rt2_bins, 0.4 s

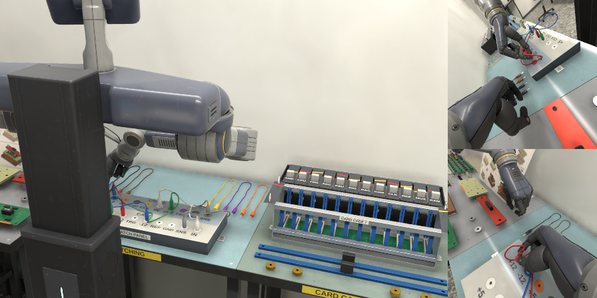R 352 228 86, -36 33 -87, 84 53 -14, 0, tips 10 38 124, 17 56 125, 6 45 62, -10 43 56, -21 42 51. L 433 365 73, 0 -1 -100, 0 100 -1, 6, tips 18 -32 106, 18 -62 108, 6 -43 74, -10 -40 66, -22 -39 59. Base. Camera -829 -551 787, 88 28 -39, 31 -95 1

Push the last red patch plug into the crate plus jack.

0 126 122 127 121 126 129 254 128 128 128 128 128 128 128 128 128 128 128 128 128 128 128 128 128 128 128 128 128 239 128 128 128 128 128 128 128 128 128 128 128 128 128 128 128 128 128 128
